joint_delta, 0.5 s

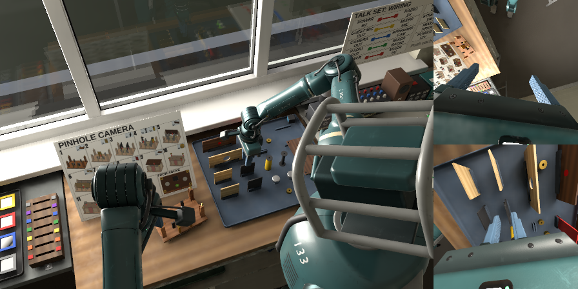R joints 88 86 -123 107 -102 55 -8, 330 -447 107, 3 2 -100, 55 -84 0, 24. L joints 122 35 -79 93 -60 115 -112, 390 146 567, 0 0 -100, 0 100 0, 110. Torso joints 500. Base. Camera 171 393 1226, 19 -60 -77, -96 -28 -2

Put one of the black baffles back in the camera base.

R496500500491500511472500 B500500500
